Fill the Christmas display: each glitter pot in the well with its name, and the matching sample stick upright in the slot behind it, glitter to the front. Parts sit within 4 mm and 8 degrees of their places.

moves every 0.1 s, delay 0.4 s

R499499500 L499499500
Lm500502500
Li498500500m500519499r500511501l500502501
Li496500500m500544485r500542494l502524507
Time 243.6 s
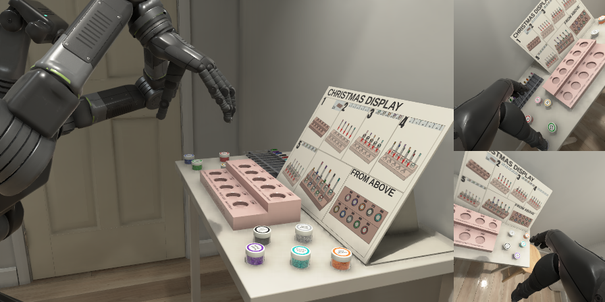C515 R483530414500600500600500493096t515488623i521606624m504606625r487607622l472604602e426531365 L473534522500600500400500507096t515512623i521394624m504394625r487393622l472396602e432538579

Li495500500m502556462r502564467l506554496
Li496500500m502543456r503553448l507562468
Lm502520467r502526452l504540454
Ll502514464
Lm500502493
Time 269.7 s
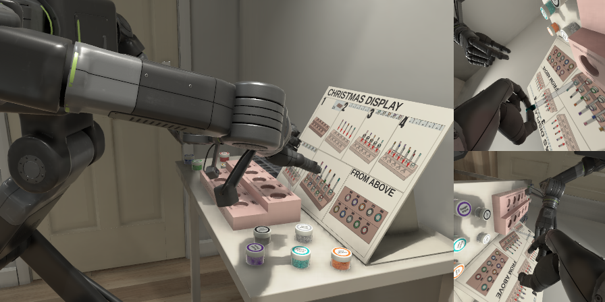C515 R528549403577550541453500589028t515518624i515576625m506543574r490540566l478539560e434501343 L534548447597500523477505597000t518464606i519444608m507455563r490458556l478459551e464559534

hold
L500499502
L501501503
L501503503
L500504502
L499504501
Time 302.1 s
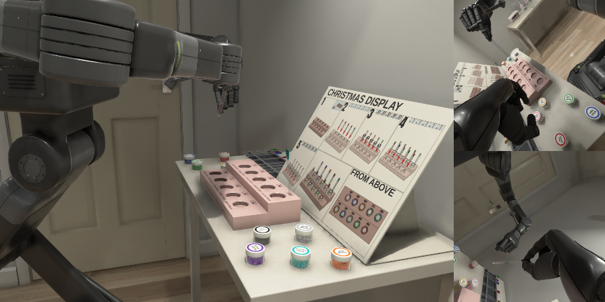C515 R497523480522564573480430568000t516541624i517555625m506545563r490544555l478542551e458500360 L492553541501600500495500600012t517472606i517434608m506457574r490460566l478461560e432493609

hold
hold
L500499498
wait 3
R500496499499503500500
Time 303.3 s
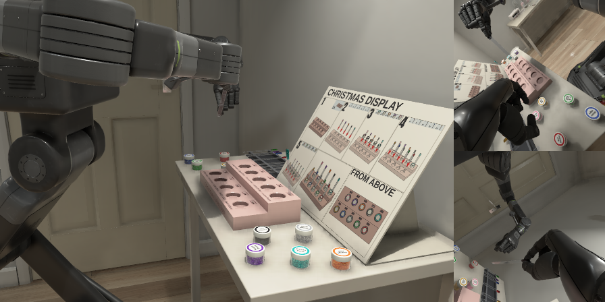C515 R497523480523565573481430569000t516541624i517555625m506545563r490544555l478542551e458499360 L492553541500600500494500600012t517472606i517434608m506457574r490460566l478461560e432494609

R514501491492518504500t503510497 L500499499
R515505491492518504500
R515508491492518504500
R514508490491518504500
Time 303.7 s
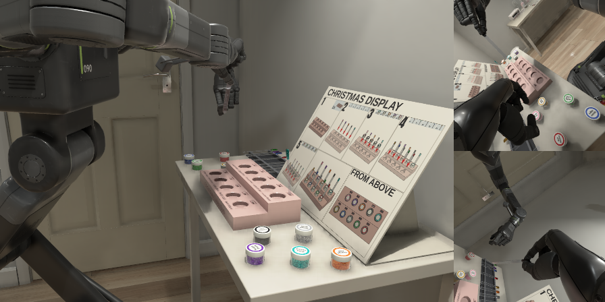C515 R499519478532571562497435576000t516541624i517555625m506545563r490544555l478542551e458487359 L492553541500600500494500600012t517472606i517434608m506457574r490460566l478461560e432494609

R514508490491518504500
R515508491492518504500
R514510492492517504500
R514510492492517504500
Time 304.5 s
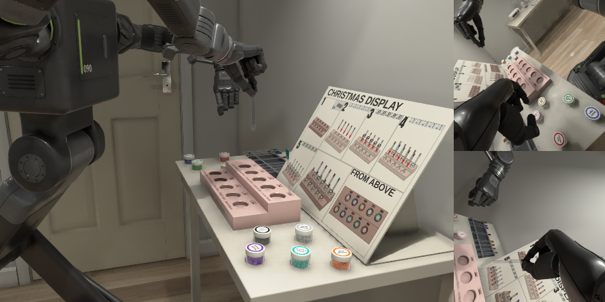C515 R513526469544587521547457577000t517541624i517555625m506545563r490544555l478542551e461459373 L492553541500600500494500600012t517472606i517434608m506457574r490460566l478461560e432494609

R514512493492518504500
R514513493491517504500
R513514494491517505500e514506527
R511515495492518504500t501511496i501489496e518519519
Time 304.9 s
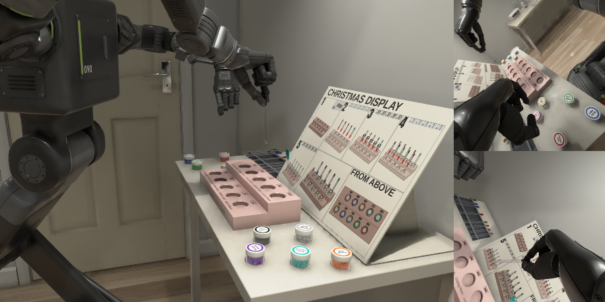C515 R519531465542591500568469566000t517541624i517555625m506545563r490544555l478542551e465451386 L492553541500600500494500600012t517472606i517434608m506457574r490460566l478461560e432494609

R508518496493518504500e519524518
R507518497493516504500e518526520
R505518498493513503500e516527516
R502518499495510502500e514528513
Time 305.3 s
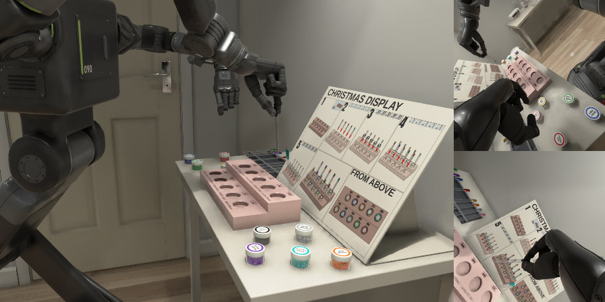C515 R524536463535592481583480552000t517541624i517555625m506545563r490544555l478542551e468451396 L492553541501600500494500600012t517472606i517434608m506457574r490460566l478461560e432494609

R500514499497506501500e509520507
R500510499e506516502
R500504499500501500500
R499501499
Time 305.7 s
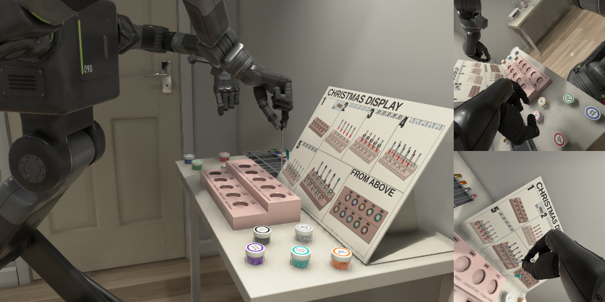C515 R527545461522591464594490532000t516541624i516555625m506545563r490544555l478542551e477464404 L492553541500600500494500600012t517472606i517434608m506457574r490460566l478461560e432494609

hold
hold
hold
R498500499
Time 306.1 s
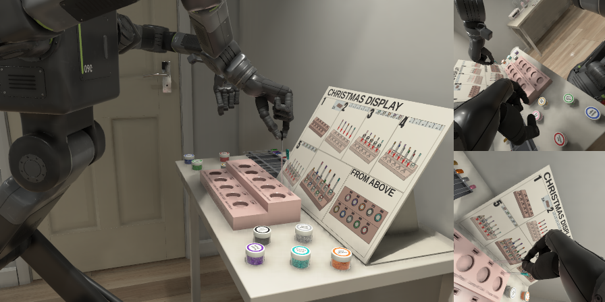C515 R527549461520590461596491528000t516541624i516555625m506545563r490544555l478542551e478468404 L492553541500600500494500600012t517472606i517434608m506457574r490460566l478461560e432494609

R496501499e501504499
R495502499e502509497
R496503499e502510495
R498504498e502510496
R500505499e502508499
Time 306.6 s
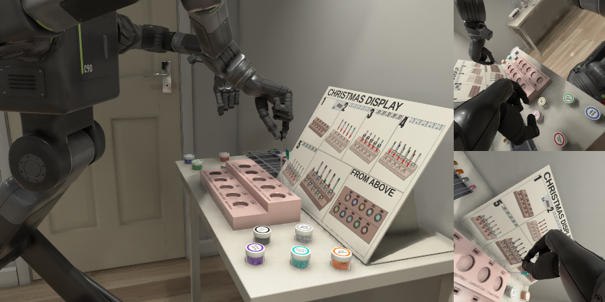C515 R527549461520590461596491528000t516541624i516555625m506545563r490544555l478542551e478469404 L492553541500600500494500600012t517472606i517434608m506457574r490460566l478461560e432494609

R500505499500500501500e502508500
R501505499e502508501
R501504498500500501500e502511498
R501505498500500501500t500510496e502512496
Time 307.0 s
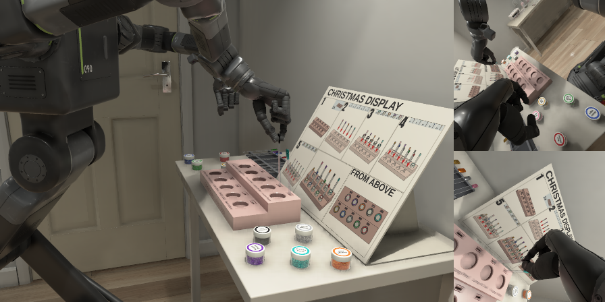C515 R526551460519590462596491528000t516541624i516555625m506545563r490544555l478542551e479473402 L492553541500600500494500600012t517472606i517434608m506457574r490460566l478461560e432494609

R501504498500500502500e501510495
R500505498
R500505498500500501500
R500504498
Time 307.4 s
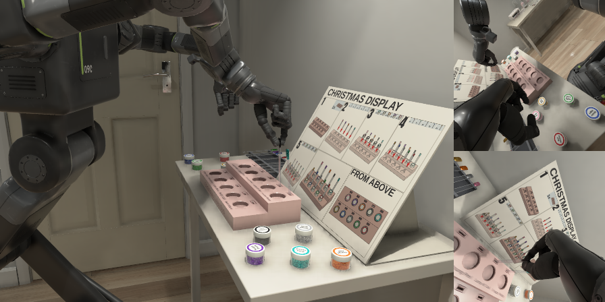C515 R526553460518590461596493528000t516541624i516555625m506545563r490544555l478542551e480477401 L492553541500600500494500600012t517472606i517434608m506457574r490460566l478461560e432494609

R500504499
R499504499
R499504499
R499499499
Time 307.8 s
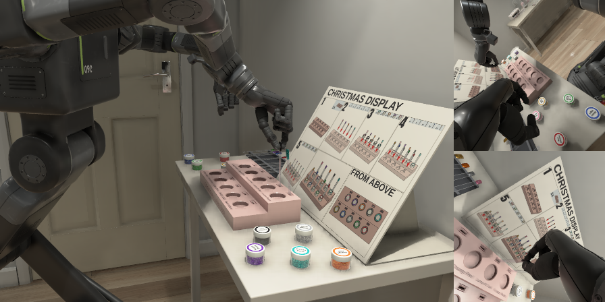C515 R527555460516591461596495528000t515541624i516554625m506545563r490544555l478542551e480479400 L492553541500600500494500600012t517472606i517434608m506457574r490460566l478461560e432494609

hold
hold
hold
hold
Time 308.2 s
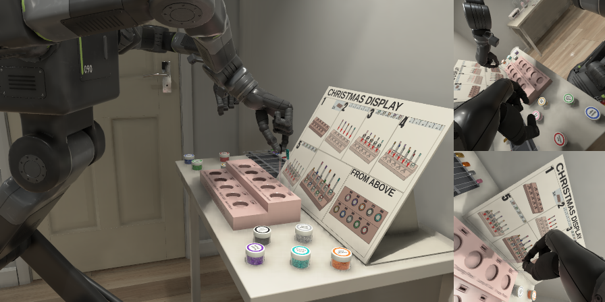C515 R527556460517591461596494528000t515541624i516554625m506545563r490544555l478542551e480480400 L492553541501600500494500600012t517472606i517434608m506457574r490460566l478461560e432494609

hold
Rt502508498i502491497 L501495498t500498500i500503500
Rt501503499i501496499 L505492497500499500500t500495500i500505500
Rt500499500i500501500 L514492495500497500500i500505500
L524496493500496500500i501506500
Rt499499500i499502500 L534506490500496500500
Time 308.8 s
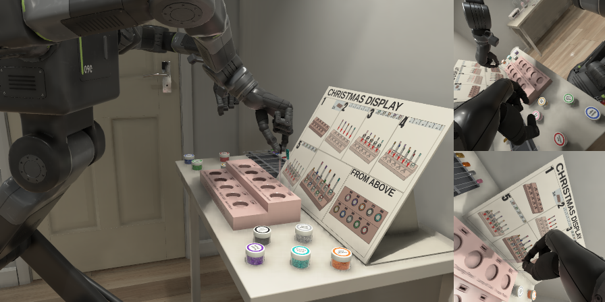C515 R527556460516591461596495528000t515541624i516554625m506545563r490544555l478542551e480480400 L492553541500600500494500600012t517472606i517434608m506457574r490460566l478461560e432494609

R500499499t500498500i500502500 L541517487500495500500t500499500
R499495500t500494500i499506500m500500501r500499501l500500501 L545525486501494500500t500498500
R498490502t500490500i499509500m500498504r500498504l500498504 L546529485501494500500t500498500i500503499
R497484504500499500500m500497505l500499503 L546531486501494499500t500497500i500506500
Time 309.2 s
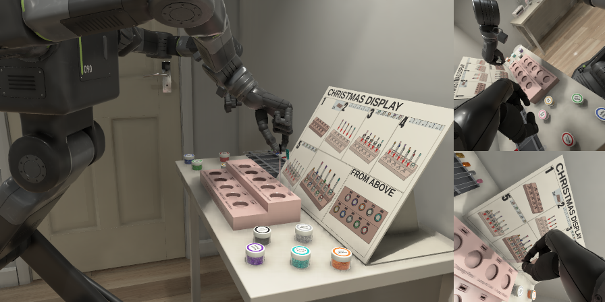C515 R527556460516591461596495528000t515539624i516556625m506545563r490544555l478542551e480480400 L502552539500600499490501599004t517467606i518440608m506457574r490460566l478461560e439504606

R496479505500497499500m500500505r500498506l501499504 L545533486500494499500t500497500
R496475501499493497500m500500504r500499504 L541536488500494499500t500497500i501505500
R496477495498489496500l501498504 L536538489501494499500t500497500
R497480488497485495500m500500502r500500502e490484480 L527537492501495499500t500497500i500503499
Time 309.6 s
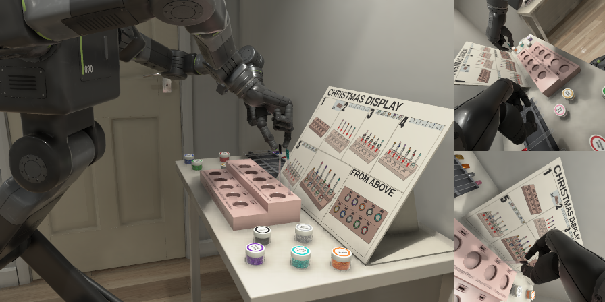C515 R526553461516591461596495529008t515530624i515564625m507543566r490542559l478541554e480478401 L521564533499600500481500598000t517465606i518443608m506457574r490460566l478461560e454520596

R498484482497483494500m500500502r500500502l500499503e487486472 L517534494501496499500t500496500e509512484
R498488478497483493500m500500502e485491466 L508526498t500496500
R498492476497482493500m500500502r500500502e483495464 L503516499t500500499i500501499
R498496475497482494500m500500502 L500507500500499499500t501498498i501503498m500500499r500500498l501500498
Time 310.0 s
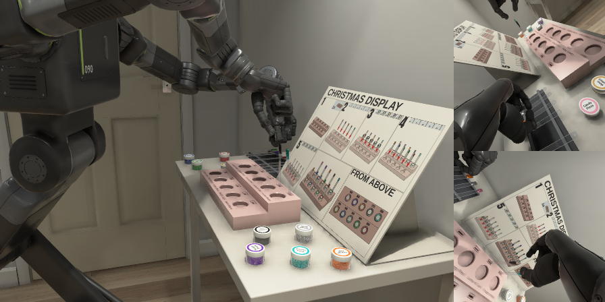C515 R526545461525589462591491539011t515528624i515566626m507543570r490541563l479539557e478474397 L535577529499600500474500597000t517462607i519448608m506457574r490460566l478461560e462528587

R498497474497482494500m500500502 L499502499m500500497r500500497l501500497
R498498473497482493500
R499499473496482493500m499501502 Lt500498499m500500497r500500497l500500498
R499499473496483494500 Lm500500497r500499498l500499498
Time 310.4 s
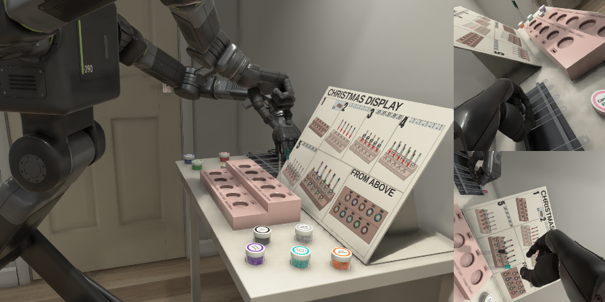C515 R526541451544583467575485564011t515528624i515566626m507543572r490541565l478539559e470469380 L539587528499600500472500596000t517461606i519448608m506457574r490460566l478461560e464532582

R499499474497483494500 Lr500499498
R499500473497482493500e471505470
R499500473497482493500e470505472
R499500472497482493500
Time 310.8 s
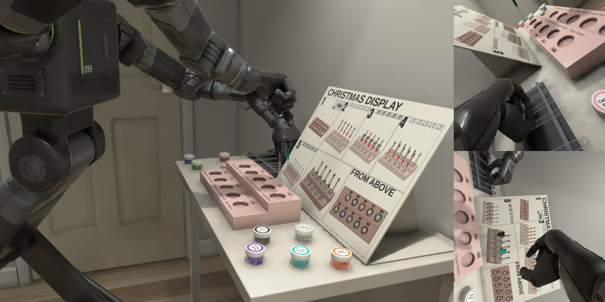C515 R527540440559577476555483582012t515528624i515566626m506544574r490541565l478539559e460472365 L539587528500600500471500596000t518460606i520449607m506457570r490460562l479460556e464532582

R499500473497482494500
R500500473496482494500
R500500473496482494500
R500502474497483494500
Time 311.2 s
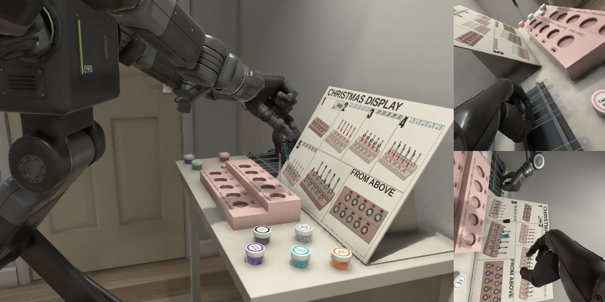C515 R527540430571570490530483594012t515528624i515566626m506544574r490541565l478539559e448475353 L538588528500600500471500596000t517460606i520449607m506457569r490459561l479460555e464532582

R500502474497482493500
R500503474497482493500
R500504474497482494500
R500507475496482494500
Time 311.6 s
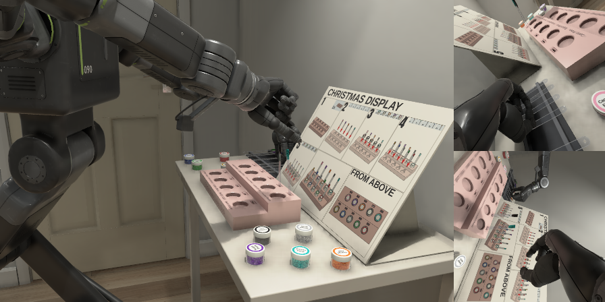C515 R528540421577564503507486599012t515528624i515566626m506544574r490541565l478539559e440477348 L539587528500600500471500596000t517460606i520449607m506457569r490459561l479460555e464532582

R500509477496483494500
R500512481497483494500
R500514485498484494500
R500512491498488495500
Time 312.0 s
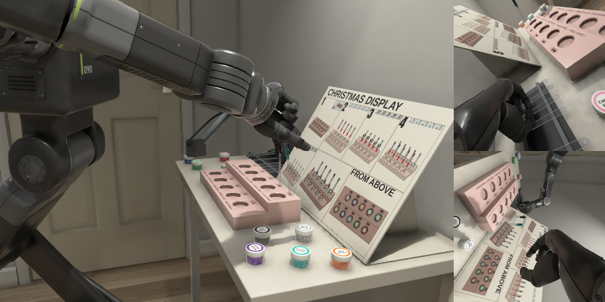C515 R528542409580556523477492597012t515528624i515566626m506544574r490541565l478539559e434485343 L539587528500600500471500596000t517460606i520449607m506457569r490459561l479460555e464532582

R500509496498492497500
R499504499 Lt500499499
hold
R499499501500500500500
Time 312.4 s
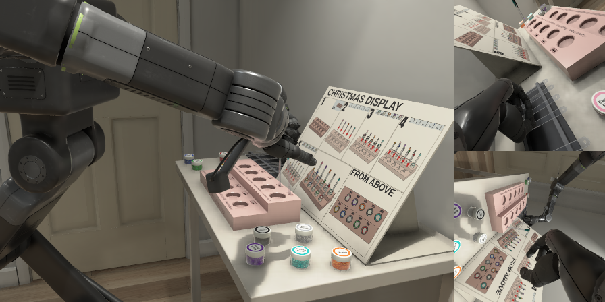C515 R529548403577550538456499590012t515528624i515566626m506544574r490541565l478539559e436490344 L539587528500600500471500596000t517460606i520449607m506457569r490459561l479460555e464532582

R499499501 Li500501499
hold
R499499500
hold
L499499501
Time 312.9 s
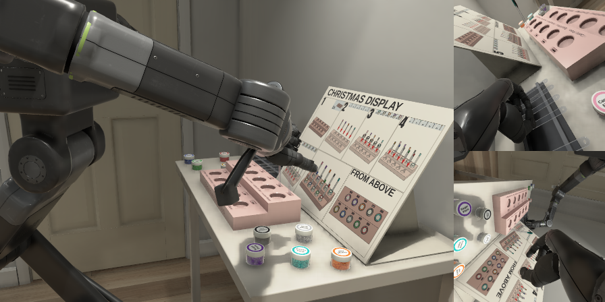C515 R529549403577550540453500588012t515528624i515566626m506544574r490541565l478539559e437491344 L539587528500600500471500596000t517461606i520449607m506457569r490459561l479460555e464532582

Li500502499
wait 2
L500503500
L500508500
L499508500
L499505500
L501502501
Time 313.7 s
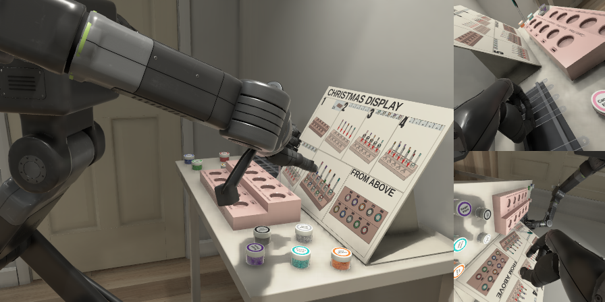C515 R529549403577550540453500588012t515528624i515566626m506544574r490541565l478539559e437491344 L539587528500600500471500596000t517461606i519449607m506457569r490459561l479460555e464532582

L504501502
L508500503
L511500504t500498499
L511500504t500497500i500502500
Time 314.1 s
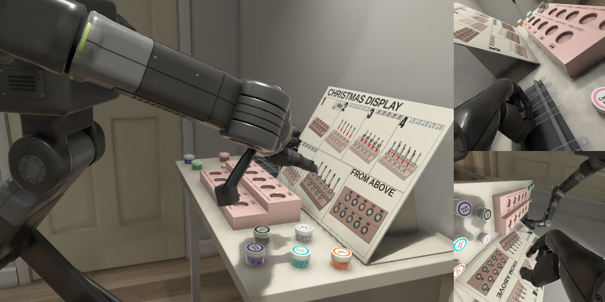C515 R529549403577550540453500589012t515528624i515566626m506544574r490541565l478539559e437491344 L539590528500600500471500596000t517461606i519449607m506457569r490459561l479460555e464533581

L508499503
L505495503500501499500
L503492503
L508490504499500499500t501501499i500498499m500500501r500500501
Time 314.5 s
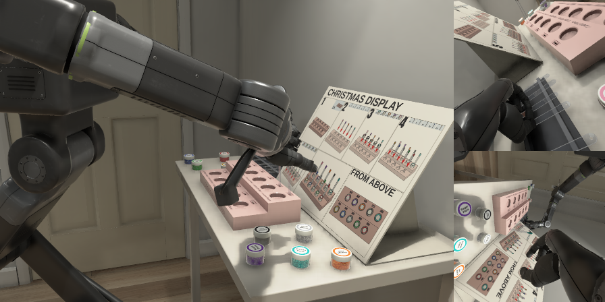C515 R528549403577550540453500589012t515528624i515566626m506544574r490541565l478539559e437491344 L542590529500600500471500596000t517461606i519449607m506457569r490459561l479460555e467533578

L515492505498500499500t501506500i499492500m500500502r500500502l500500502
L522496506497500499500t500509500i498488500m500500505r500502503
L524499507496500499500t500509501i499489501m500500505r500501503
L520502505497500498500t500505500m500500502r500500502l500500502
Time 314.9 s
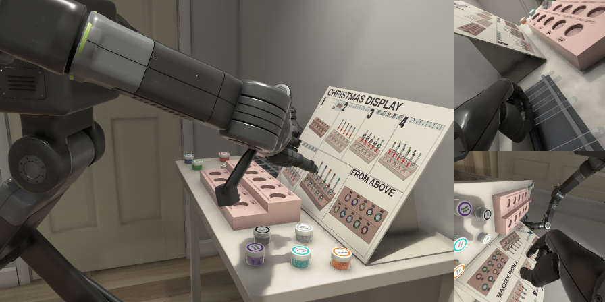C515 R529549403577550540453500588012t515528624i515566626m506544574r490541565l478539559e437491344 L545589531500600500472500596000t517460607i519449608m506457568r490459561l479460555e469532577

L514504504498500497500m500500502r500500502
L507506502r500499502
L502507501r500500501l500501501
L499506500500500499500
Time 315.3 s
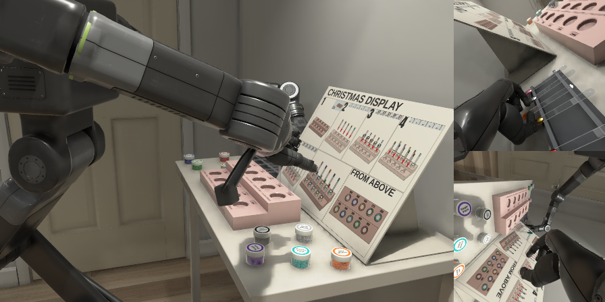C515 R529549403577550540453500589012t515528624i515566626m506544574r490541565l478539559e437491344 L554588533501600495472505596007t517469607i518437608m506457573r490461564l478460557e475531570

L499504501
L499502501
Ll501500500
hold
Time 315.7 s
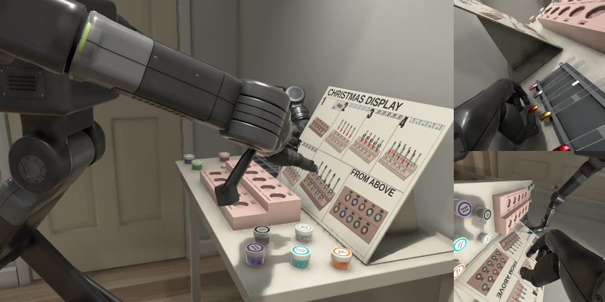C515 R528549403577550540453500589012t515528624i515566626m506544574r490541565l478539559e437491344 L557591533504600494472507596009t518470606i518436608m506457575r490460566l478460559e476532567

hold
L499499500t500499500i500502499m500499499
Lt500496499i500504498m500500498r500500498l500500499
Lt500495500i500505500m500499500r499500500l500501500
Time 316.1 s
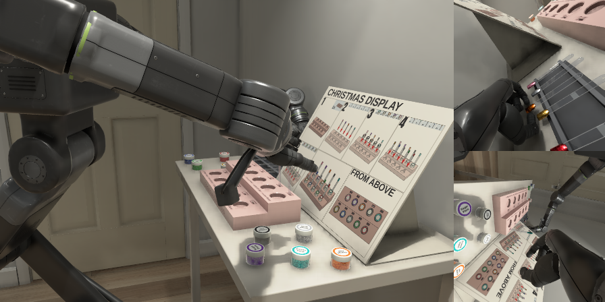C515 R529549403577550540453500589012t515528624i515566626m506544574r490541565l478539559e437491344 L557592533504600494472507596009t518470606i518436608m506457575r490460566l479461559e476532567

Li500504500m500500501
Li501504501m500500501r500500501l500500501
Li501505500
Lt500502500i500501500
Lt500500498i500501498m500500499r500500499l500500499
Lt500497497i500503497m500500497r500500497l501500497
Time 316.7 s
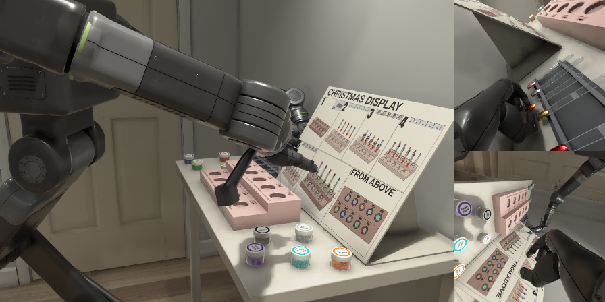C515 R529549403577550540453500589012t515528624i515566626m506544574r490541565l478539559e437491344 L557592533504600494472507596002t518465606i518440608m506456574r490460566l479461559e476532567

Lt501495497i501505497
Lm500500497r500500497
Lt501495499i501505498m500500497r500500497l501500497
Lt500495499m500500497
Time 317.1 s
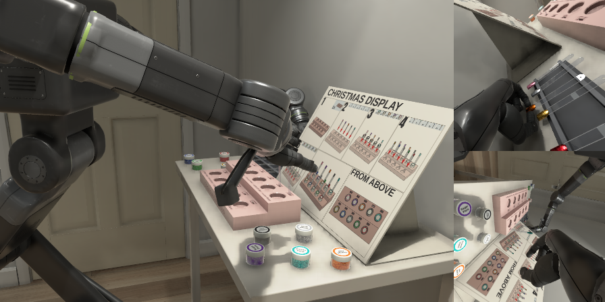C515 R529549403577550540453500588012t515528624i515566626m506544574r490541565l478539559e437491344 L557592533504600494472507596002t518466606i519442607m506457574r490460566l478461559e476532567

L500498500m500500497r500500497
L500494500t500495498i501505498m500500497r500500497l500500498
L499488500m500500497l500500498
L498479500501500498500t501494498m500500497r500499497
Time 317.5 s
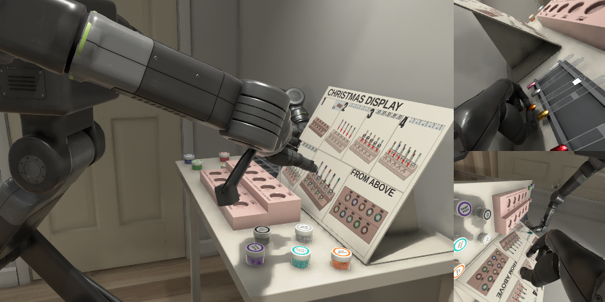C515 R529549403577550540453500588012t515528624i515566626m506544574r490541565l478539559e437491344 L557592533504600494472507596000t518465605i519444607m506456570r490460562l479461556e476532567

L497472499502500495500i501506498m500500497l500499498
L494467497502499491500e485492526
L491465495503499487500
L487465491504499483500m500499499r499499499l500499499
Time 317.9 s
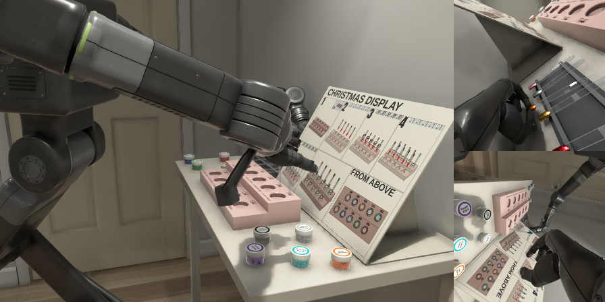C515 R529549403577550540453500588012t515528624i515566626m506544574r490541565l478539559e437491344 L557590533504600494472507596000t518465606i519444607m507456567r490461559l479461553e476532568

L485466486505500482500
L483467482505500481500
L483469479505500481500t500496498r500498500l500499500
L482472477504500481500t500496499i500503499
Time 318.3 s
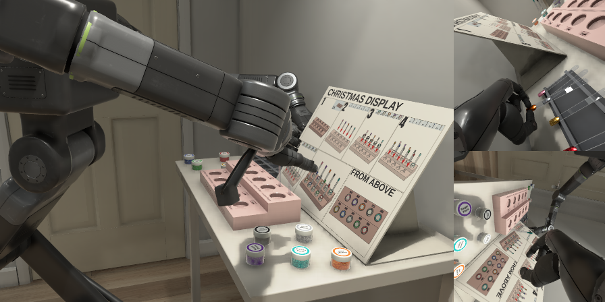C515 R529549403577550540453500588012t515528624i515566626m506544574r490541565l478539559e437491344 L556577532516599498472507596000t518464606i519444608m507456564r491460557l479460552e470529578

L483474476504500482500t499501502i499500502m500501511r500501510l501502509
L489484484503500488500t499498502i499501502
L495493494t500497501
Lt500499499i500502499l500500502
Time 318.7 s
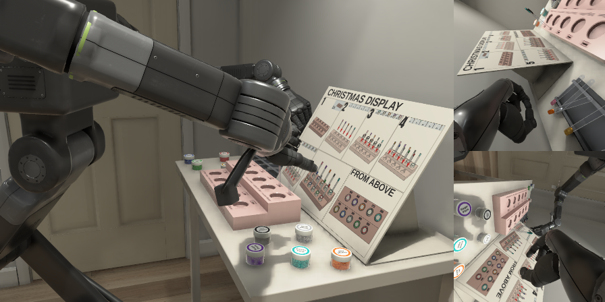C515 R528549403577550540453500588012t515528624i515566626m506544574r490541565l478539559e437491344 L550564526542591506473506596000t518460605i520449606m507455563r490459556l478459551e461526588

Lt501497498i501504498m500500499r500500498l500500498
Lm500500498l500500498
L499496501500499502500t500499499i500501499
L499493502499498504500t500503500i499496500m499500500r500500501l500500501
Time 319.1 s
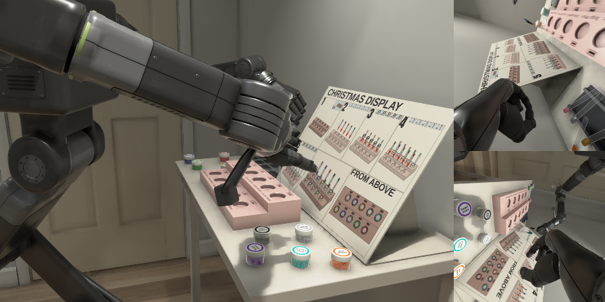C515 R528549403577550540453500588012t515528624i515566626m506544574r490541565l478539559e437491344 L547557519557582510474507596000t517460607i519448609m507457573r490460566l479461560e458526590

L500494504497497508500t500506500i499491500m500500502r500500502
L500499507496495513500t500507500i499491500l500500502
L500507509495494517500t500505500m500500502
L500516511495493518500
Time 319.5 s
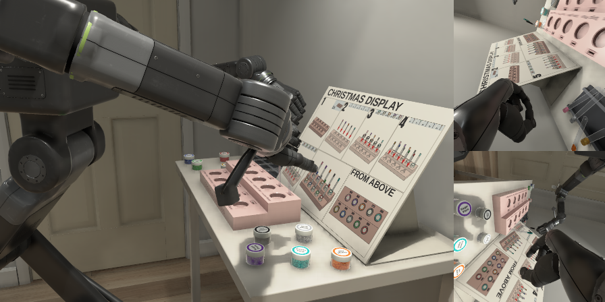C515 R529549403577550540453500588012t515528624i515566626m506544574r490541565l478539559e437491344 L547556520555583510473507596000t517460606i519449608m507457572r490460564l479461558e459525590

L501523511495493518500
L500525511495494518500
L500526510495494518500
L500526509495493518500
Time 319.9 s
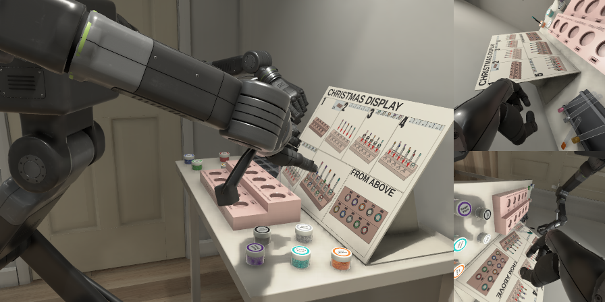C515 R529549403577550540453500589012t515528624i515566626m506544574r490541565l478539559e437491344 L546558523538592508465506593004t517467606i518439608m506457574r490460566l478461560e462525588

L500527508495493519500
L499527507495493518500
L498526504496494516500
L497525502497495512500
